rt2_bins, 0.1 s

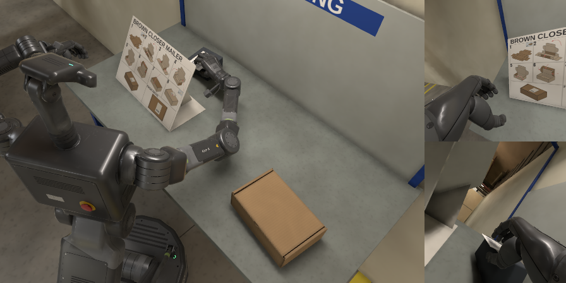R 704 -167 80, 51 60 -62, 40 47 79, 33, tips 15 23 125, 21 71 126, 4 71 125, -12 72 122, -27 74 109. L 497 262 189, 18 -35 -92, -98 -6 -17, 51, tips 15 -14 125, 21 -79 125, 4 -79 125, -12 -80 122, -27 -81 110. Base. Camera -432 -503 1107, 58 14 -80, 24 -97 0

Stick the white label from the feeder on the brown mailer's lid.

0 128 128 128 128 128 128 185 128 134 128 128 123 128 128 125 129 128 124 128 128 124 128 128 128 128 128 128 128 120 128 128 128 128 128 128 128 128 128 128 128 128 128 128 128 128 128 128
